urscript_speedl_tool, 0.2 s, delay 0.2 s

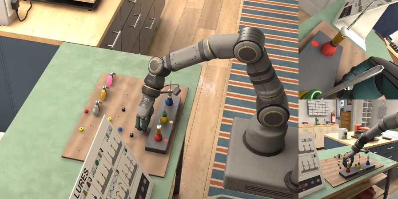R 15 1207 1188, 0 100 0, -55 0 -84, 6, tips 12 29 105, 20 46 106, 5 48 105. Base. Camera 1232, 2 67 74, 100 -3 0

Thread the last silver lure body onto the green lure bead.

speedl(in_tool([-0.001, -0.001, -0.020, 0.00, 0.00, 0.02]), a=5)
rq_move(255)
set_thumb([0.000, 0.000, 0.000])
set_index([0.000, 0.000, 0.000])
set_middle([0.000, 0.000, 0.000])
set_base([0.000, 0.000, 0.00])
